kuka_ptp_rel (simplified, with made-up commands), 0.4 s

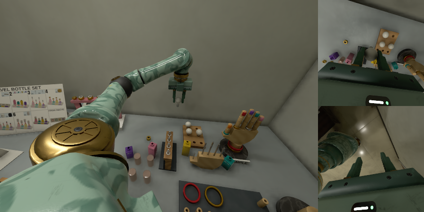R joints 61 89 -61 132 116 -102 44, 332 -377 143, -1 0 -100, 51 -86 -1, 54. L joints 83 66 -57 87 134 -138 119, 493 466 246, 2 1 -100, 77 -64 1, 34. Torso joints 310. Base. Head 58 34. Camera 124 75 564, 44 70 -56, 85 -53 0

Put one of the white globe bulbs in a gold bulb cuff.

L: PTP_REL {A1 7.38, A2 13.56, A3 -5.45, A4 6.16, A5 9.71, A6 -3.49, A7 19.27}
L: GRIP(24.3)
